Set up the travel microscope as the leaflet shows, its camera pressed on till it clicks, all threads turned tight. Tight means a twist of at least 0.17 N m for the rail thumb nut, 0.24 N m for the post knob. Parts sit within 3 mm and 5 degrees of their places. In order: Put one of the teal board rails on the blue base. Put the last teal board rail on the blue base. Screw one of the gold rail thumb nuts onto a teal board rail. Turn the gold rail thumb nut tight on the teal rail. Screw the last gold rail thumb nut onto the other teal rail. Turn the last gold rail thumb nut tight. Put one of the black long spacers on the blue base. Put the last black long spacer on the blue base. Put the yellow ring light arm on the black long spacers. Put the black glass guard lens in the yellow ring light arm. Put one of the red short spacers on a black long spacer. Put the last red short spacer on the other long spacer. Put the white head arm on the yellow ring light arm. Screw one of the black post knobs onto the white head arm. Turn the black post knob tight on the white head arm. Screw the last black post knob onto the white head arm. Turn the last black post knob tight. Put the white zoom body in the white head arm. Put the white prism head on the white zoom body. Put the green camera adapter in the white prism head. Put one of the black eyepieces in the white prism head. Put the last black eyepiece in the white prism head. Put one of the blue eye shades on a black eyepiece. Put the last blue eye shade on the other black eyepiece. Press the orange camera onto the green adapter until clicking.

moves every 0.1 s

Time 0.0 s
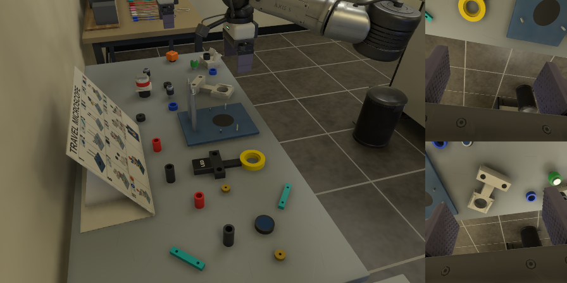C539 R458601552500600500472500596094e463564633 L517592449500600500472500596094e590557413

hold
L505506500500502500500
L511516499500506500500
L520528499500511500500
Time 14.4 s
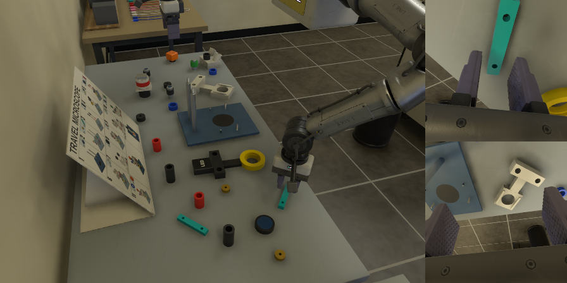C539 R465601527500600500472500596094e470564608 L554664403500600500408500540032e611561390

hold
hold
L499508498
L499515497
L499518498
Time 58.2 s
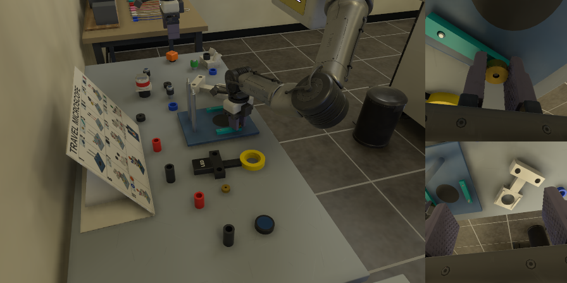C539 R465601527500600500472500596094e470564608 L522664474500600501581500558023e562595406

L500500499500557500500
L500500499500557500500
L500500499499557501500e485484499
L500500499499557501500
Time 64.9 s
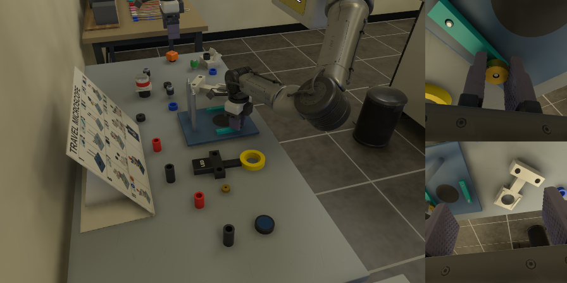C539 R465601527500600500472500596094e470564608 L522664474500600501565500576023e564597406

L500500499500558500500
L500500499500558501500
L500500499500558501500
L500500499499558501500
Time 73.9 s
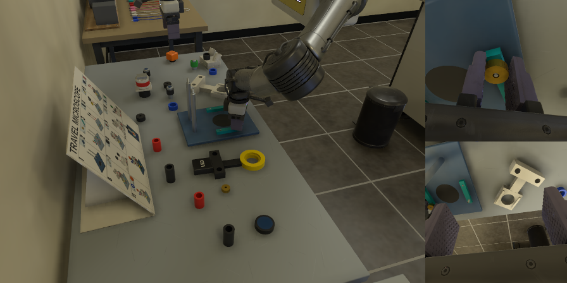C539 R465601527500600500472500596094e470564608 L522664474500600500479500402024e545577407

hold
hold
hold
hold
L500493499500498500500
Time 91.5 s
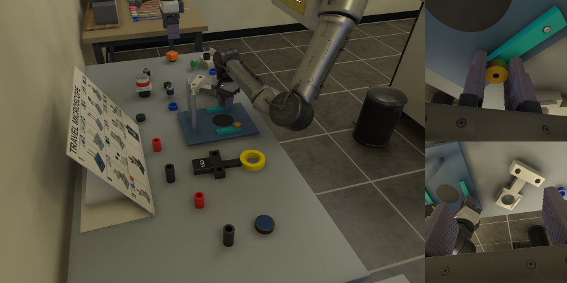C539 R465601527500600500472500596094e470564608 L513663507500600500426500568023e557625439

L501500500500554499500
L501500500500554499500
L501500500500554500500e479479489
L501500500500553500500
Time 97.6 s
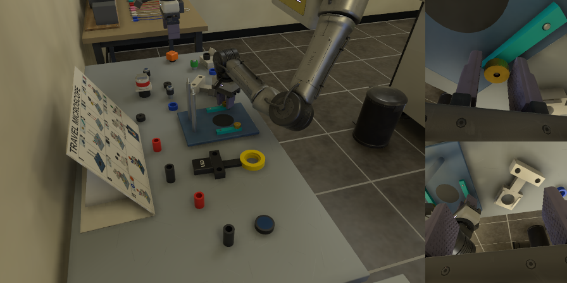C539 R465601527500600500472500596094e470564608 L513663508500600500424500564032e557625439

L500500500
L501500500500500500488
hold
hold
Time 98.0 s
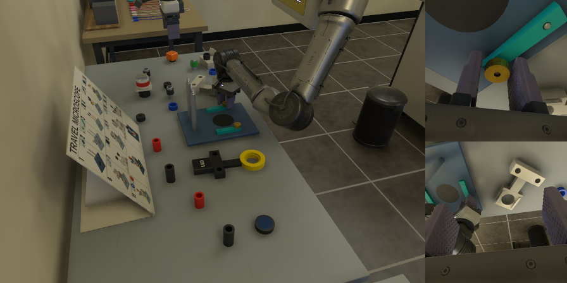C539 R465601527500600500472500596094e470564608 L513663508500600500423500564032e557625439

hold
hold
hold
L500501499500504500500
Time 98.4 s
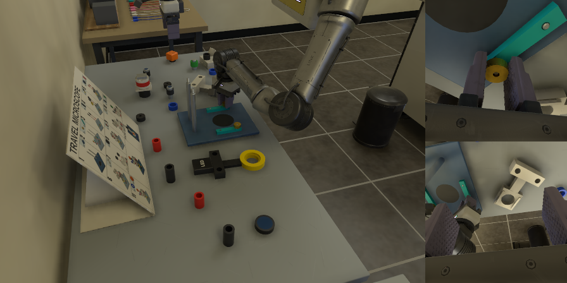C539 R465601527500600500472500596094e470564608 L513663508500600500424500565023e557625439

L500501500500523500500e489489492
L500501500500544500500
L500501500500556500500
L500500500500558500500
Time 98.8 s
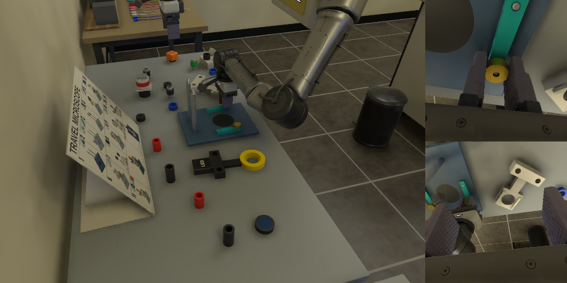C539 R465601527500600500472500596094e470564608 L513663508500600500477500597023e551619435

L500500500500558500500
L500500500500558500500e477477491
L500501500499558500500
L500501500499558500500
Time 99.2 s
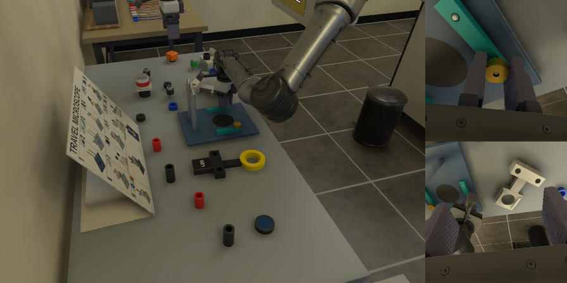C539 R465601527500600500472500596094e470564608 L513663507500600500557500582023e542610431

L500500500500558500500
L500500500500558500500e480476498
L500500500500557500500
L500500501500557500500
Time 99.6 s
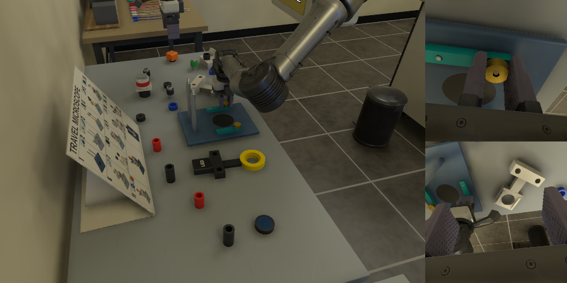C539 R465601527500600500472500596094e470564608 L513663507500600500599500513023e534600430

L501500501499558500500
L501500501499558500500
L501500501500558500500
L501500501500558499500e481475506
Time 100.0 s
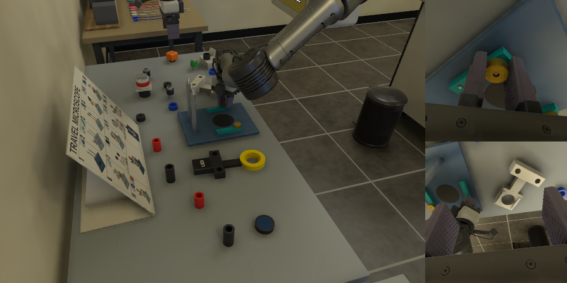C539 R465601527500600500472500596094e470564608 L513663507500600500576500435023e527591431

L501500501500558499500
L501500500500558500500
L501500500500558500500
L501500500500558500500
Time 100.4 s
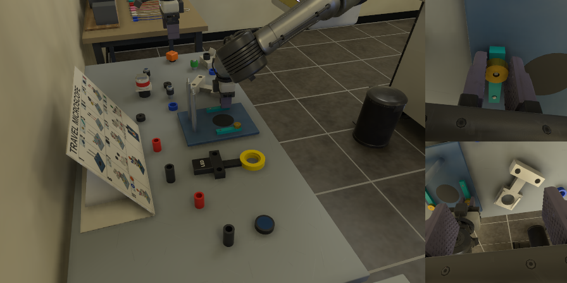C539 R465601527500600500472500596094e470564608 L513664507500600500503500400023e519581434

L501500500500558500500
L501500500500558500500
L501500500500557500500e490484509
L501500500500557500500
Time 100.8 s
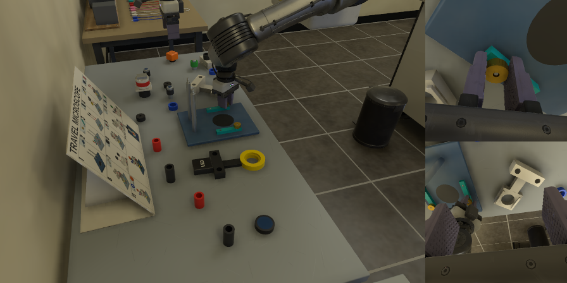C539 R465601527500600500472500596094e470564608 L513664508500600500428500431023e514573439

L501500500500558500500e489482513
L501500500499554500500
L501500499499535500500
hold
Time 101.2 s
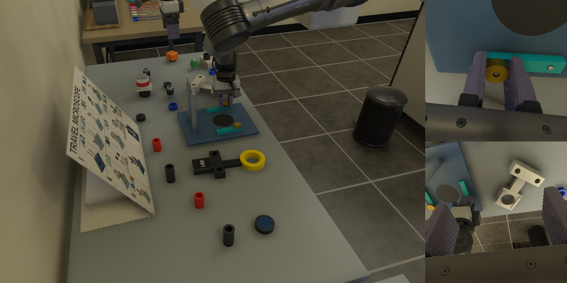C539 R465601527500600500472500596094e470564608 L513664508500600500401500486023e509566445

L501500499500502500500
hold
L501500499500499500509
hold
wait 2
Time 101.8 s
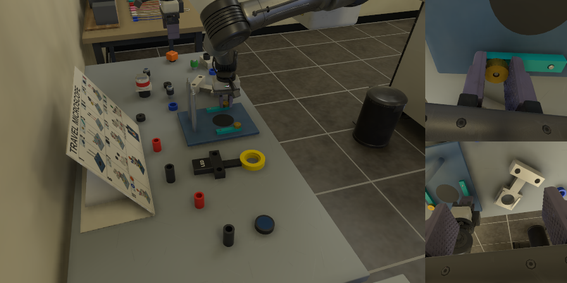C539 R465601527500600500472500596094e470564608 L513664507500600500401500487028e509565445

hold
L499500501500500500500
L499500501500496500500
L499500501500478500500
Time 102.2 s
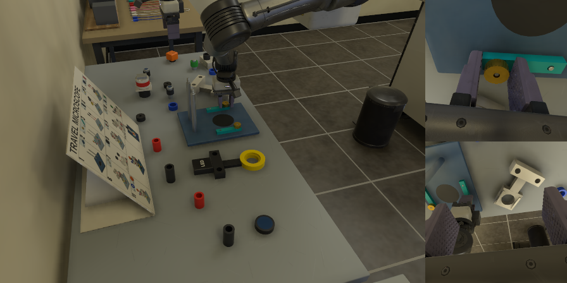C539 R465601527500600500472500596094e470564608 L513664508500600500402500481032e509566444

L500500500500458500500
L501500499500448500500
L500500500500446500500
L500500500500446500500
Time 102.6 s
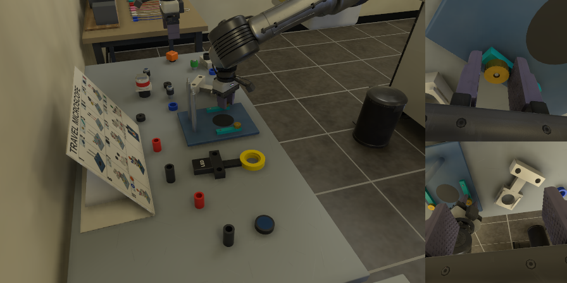C539 R465601527500600500472500596094e470564608 L513664508500600500440500420032e514574438

L500501500500446500500
L500500500500446500500
L500500500500446501500
L500500500500446501500
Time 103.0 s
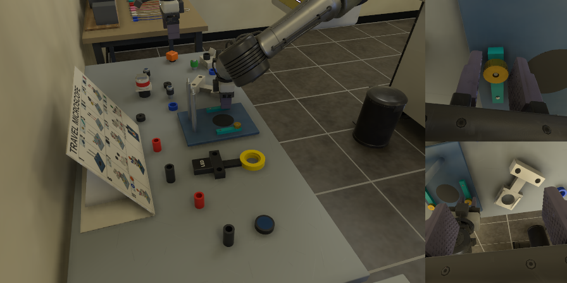C539 R465601527500600500472500596094e470564608 L513664507500600500504500400032e521583433

L500501500500446500500
L500501500500446500500
L500500500500446500500
L500500500500446500500
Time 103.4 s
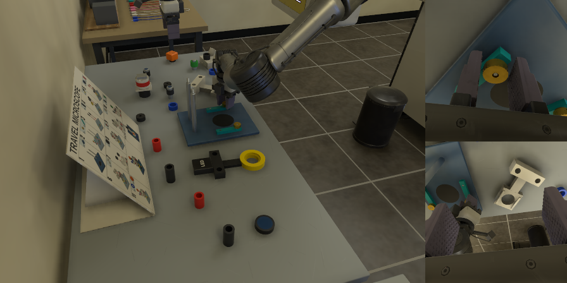C539 R465601527500600500472500596094e470564608 L513664507500600500580500440032e528593431

L500500500500446500500
L500500500500446500500
L500500500500446500500
L500500500500446500500e516519502
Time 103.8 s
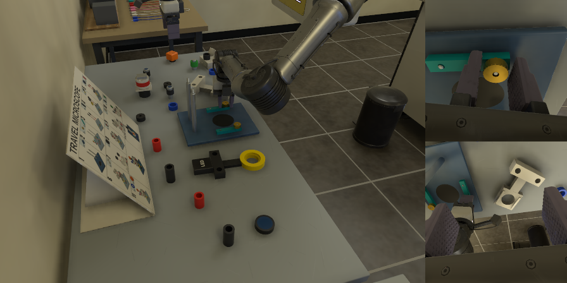C539 R465601527500600500472500596094e470564608 L513664507500600500599500514032e535602430

L500501501500446500500
L500501500500446500500
L501500500500446500500
L500500500500446500500
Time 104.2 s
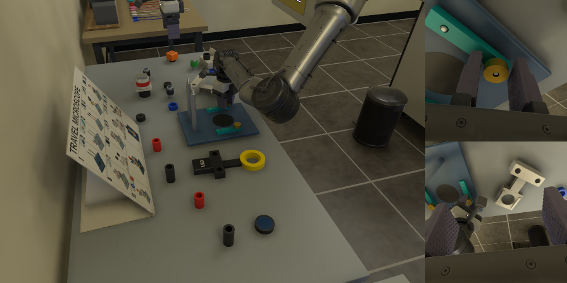C539 R465601527500600500472500596094e470564608 L513664507500600500560500580032e543611432

L500500500500446500500e517519507
L500500500499446500500
L500500500499450500500
L500500501500468500500
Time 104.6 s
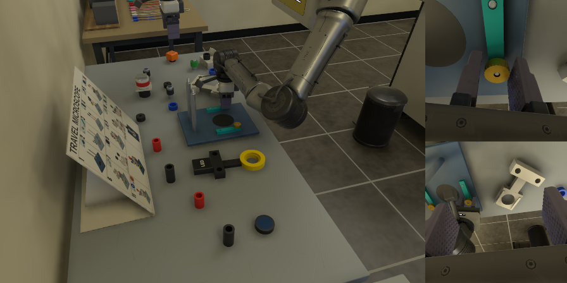C539 R465601527500600500472500596094e470564608 L513664507501600499497501600032e551619435

hold
L499500500500498501500
hold
hold
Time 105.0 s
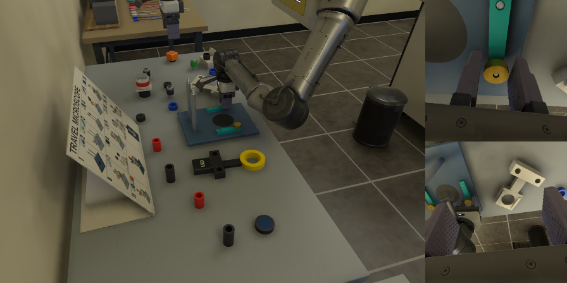C539 R465601527500600500472500596094e470564608 L513664508500600500486500599032e552620436

L501500500500500500488
hold
hold
hold
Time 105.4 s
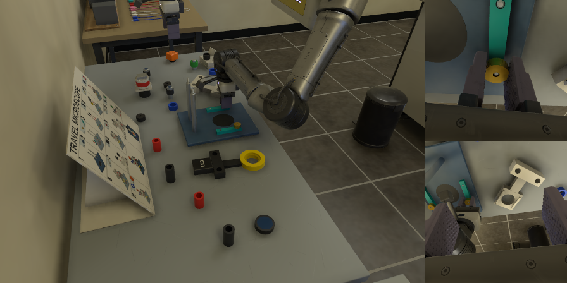C539 R465601527500600500472500596094e470564608 L513664508500600500486500599023e552620436

hold
hold
L500500500500504500500
L500500500500523500500
L500500500500544500500
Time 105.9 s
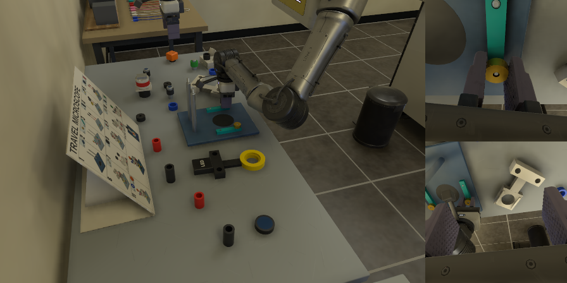C539 R465601527500600500472500596094e470564608 L513664507500600500499500600023e551619435

L500500500500554500500e478477491
L500500500500556500500
L500500500500556500500
L500500500500557500500
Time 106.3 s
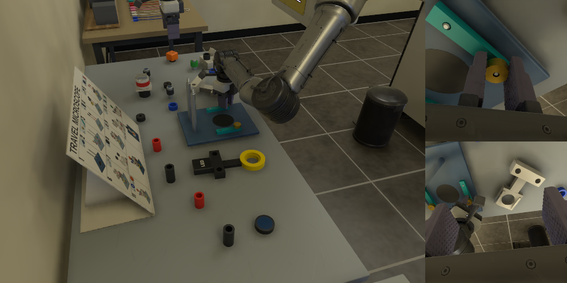C539 R465601527500600500472500596094e470564608 L513664507500600500563500577023e542610431

L500500501499557500500
L500500501499556500500
L500500501500556500500e480477499
L501500501500556500500
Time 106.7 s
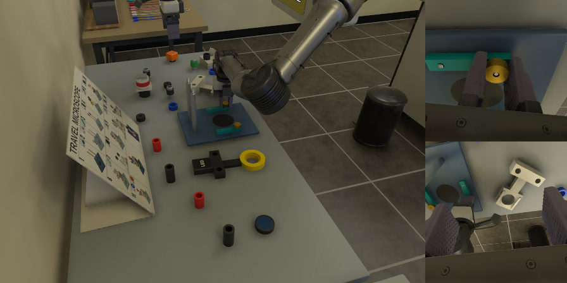C539 R465601527500600500472500596094e470564608 L513664507500600500600500497023e534601430

L501500501500557500500
L501500501500557500500
L501500501500556499500
L501500501500556499500
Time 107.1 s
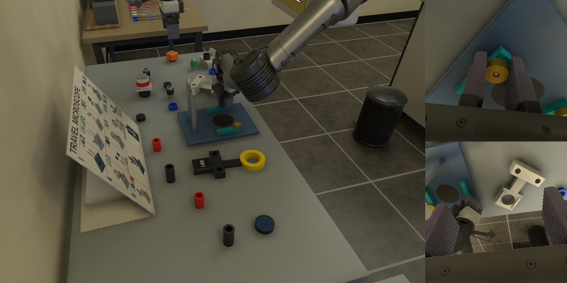C539 R465601527500600500472500596094e470564608 L513664507500600500566500425023e527592431

L501500501500556500500
L501500500500557500500e482475508
L501500500500557500500
L501500500500556500500
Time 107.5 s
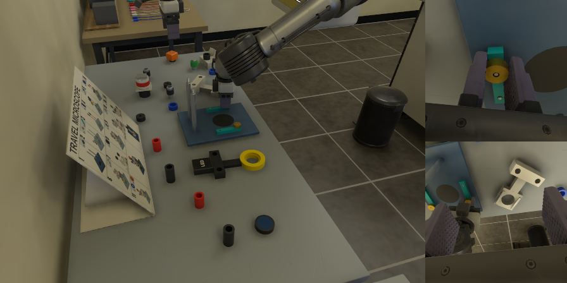C539 R464601527500600500472500596094e470564608 L513664508500600500490500401023e520582434

L501500500500556500500
L501500500500557500500
L501500500500557500500
L501500500500556500500
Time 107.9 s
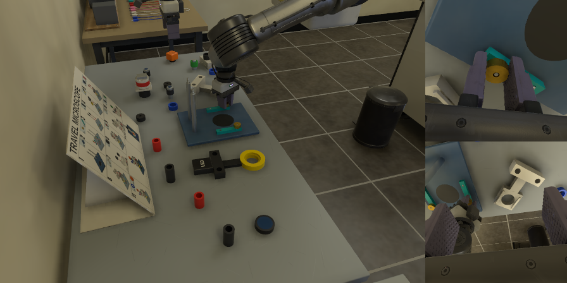C539 R465601527500600500472500596094e470564608 L513664508500600500420500439023e513572440

L501500499500556500500
L501500499499553500500
L501500499499534500500
hold
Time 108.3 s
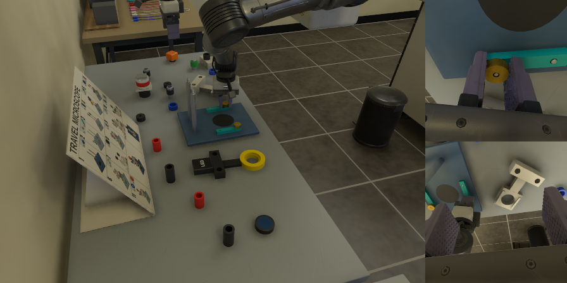C539 R465601527500600500472500596094e470564608 L513664508500600500400500504023e508564447

hold
L501500499500500500500
hold
L501500499500499500509
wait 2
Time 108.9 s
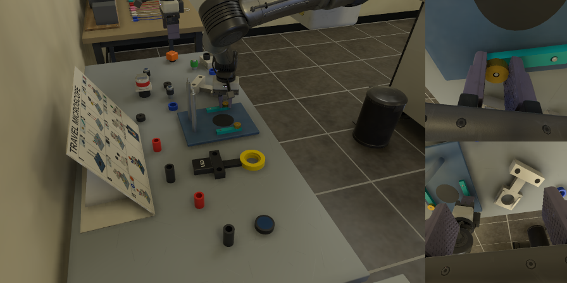C539 R465601527500600500472500596094e470564608 L513664508500600500400500506023e508563447

hold
hold
hold
L499500501500496500500
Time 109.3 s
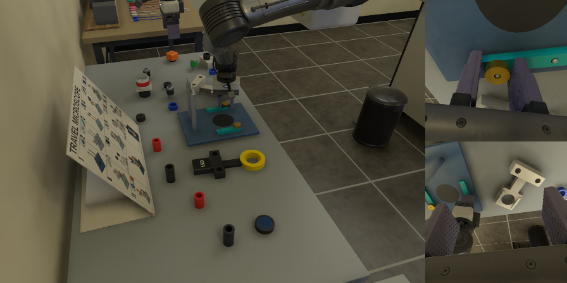C539 R465601527500600500472500596094e470564608 L513664507500600500400500505032e508563446

L499500501500478500500
L500500500500459500500
L501500499500448500500
L500500500500446500500
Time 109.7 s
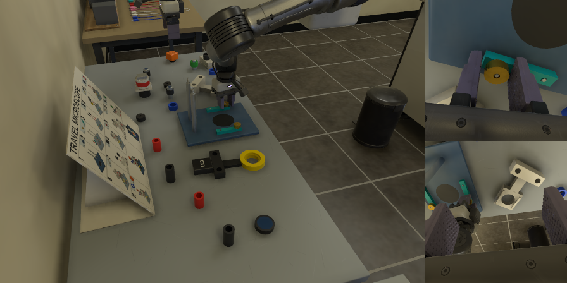C539 R465601527500600500472500596094e470564608 L513664507500600500414500449032e512569441

L500500501500446501500
L500500500500446501500
L500500500500446500500
L500500500500446500500
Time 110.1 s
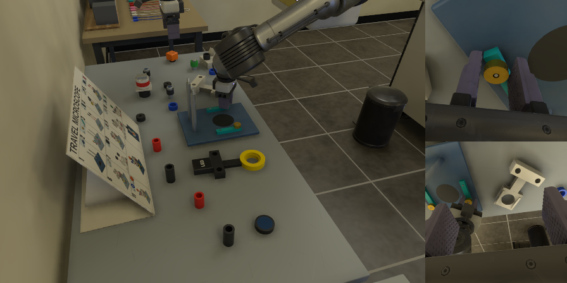C539 R465601527500600500472500596094e470564608 L513664507500600500476500403032e518579435

L500500500500446500500
L500501500500446500500
L500501500500446500500
L500500500500446500500
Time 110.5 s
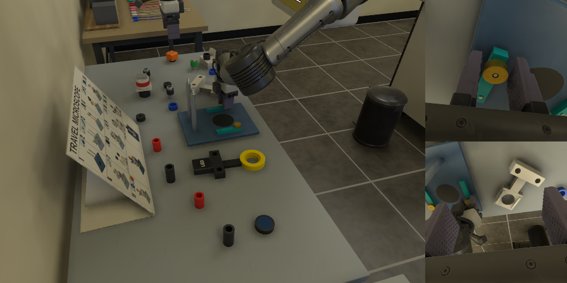C539 R465601527500600500472500596094e470564608 L513664507500600500551500414032e525589432

L500500500500446500500
L500500500500446500500
L500500501500446500500e515519499
L500500500500446500500
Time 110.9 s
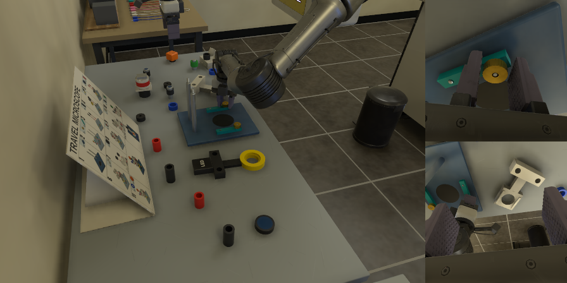C539 R465601527500600500472500596094e470564608 L513664508500600500597500475032e532598430

L500501500500446500500
L500501500499446500500
L500500500499446500500
L500500500500446501500
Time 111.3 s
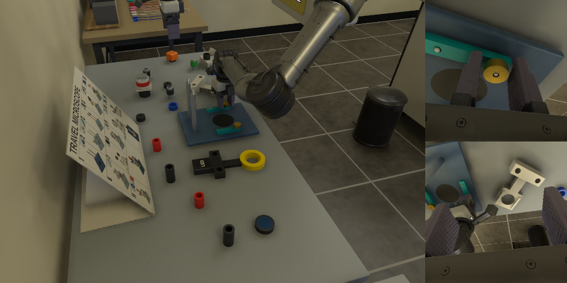C539 R465601527500600500472500596094e470564608 L513664507500600500586500551032e539606431

L500500500500446501500e517519504
L500500500500446500500
L500500500500446500500
L500501501500449500500
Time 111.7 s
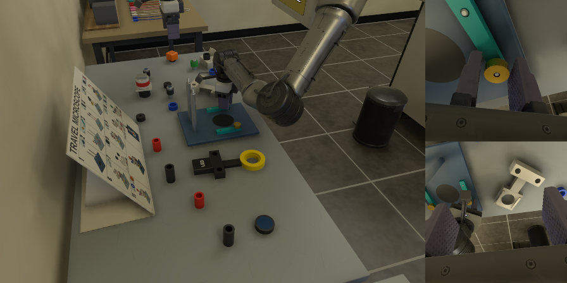C539 R465601527500600500472500596094e470564608 L513664507500600500525500597032e547615433

L501500501500468500500
L500500500500488500500
hold
hold
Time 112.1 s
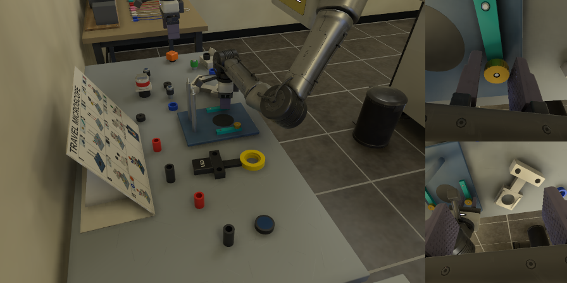C539 R465601527500600500472500596094e470564608 L513664507500600500506500600032e550618435

L501500500500500500488
hold
L500500500
hold
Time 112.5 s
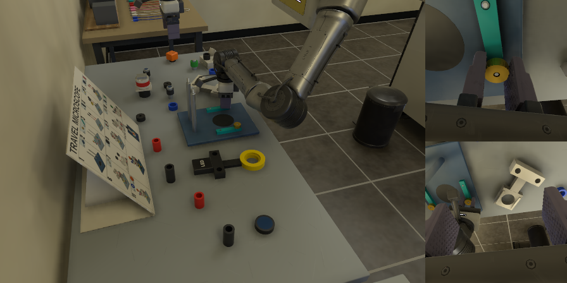C539 R465601527500600500472500596094e470564608 L513664507500600500505500600023e550618435

hold
hold
L500500500500504500500
L500500500500521500500
L500500500500540500500e483483493
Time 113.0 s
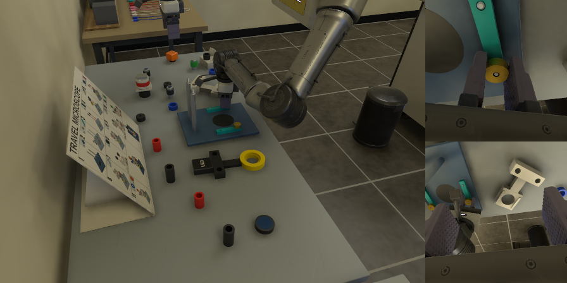C539 R465601527500600500472500596094e470564608 L513664507500600500517500598023e549617434

L500500500500550500500
L500500500500552500500
L500500500500552500500
L500500501500552500500
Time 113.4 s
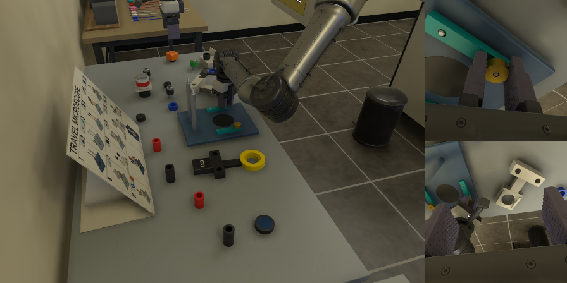C539 R465601527500600500472500596094e470564608 L513664507500600500579500561023e541609431

L500500501500551500500
L500500501500552500500e481478498
L500500501500552500500
L501500501500552500500
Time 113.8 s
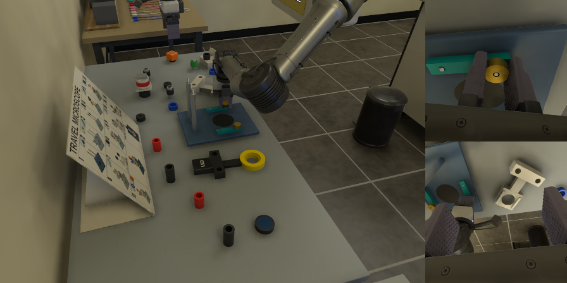C539 R465601527500600500472500596094e470564608 L513664507500600500600500491023e534600430

L501500501500552500500
L501500501500552500500
L501500501500552500500
L501500501500552500500
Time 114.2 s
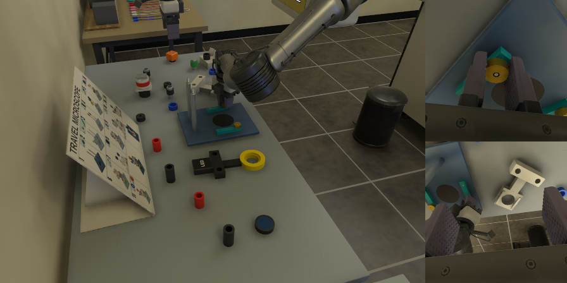C539 R465601527500600500472500596094e470564608 L513664507500600500566500425023e527592431

L501500501500552500500e483477506
L502500501500552500500
L502500500500551500500
L502500500500551500500
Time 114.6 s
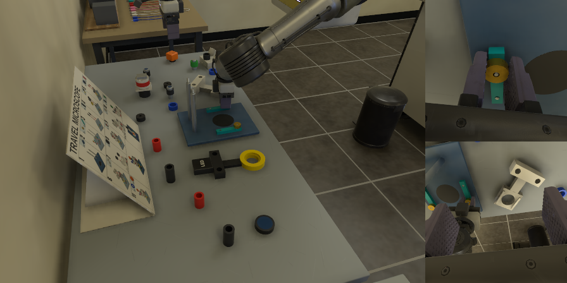C539 R464601527500600500472500596094e470564608 L512664508500600500498500400023e520583434

L502500500499552500500
L501500500499550500500
L499500500500532499500
L499499501500513500500
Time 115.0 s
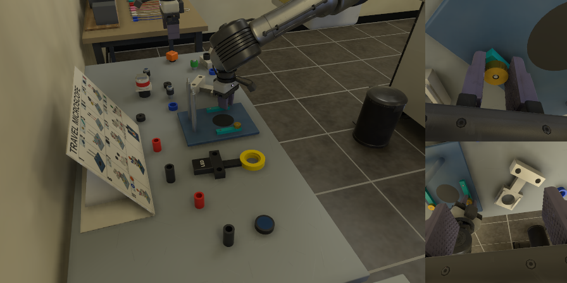C539 R465601527500600500472500596094e470564608 L513664507500600500439500421024e515575438

hold
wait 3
L500499501500500500520
hold
hold
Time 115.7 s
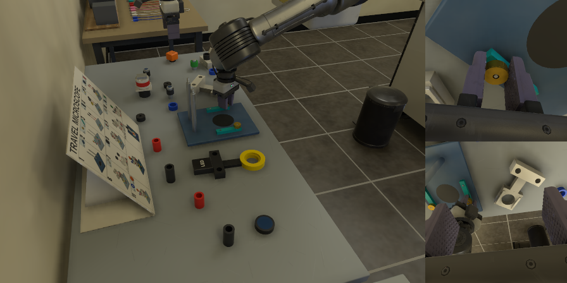C539 R465601527500600500472500596094e470564608 L513664507500600500437500423024e515575438

hold
hold
hold
L500501499
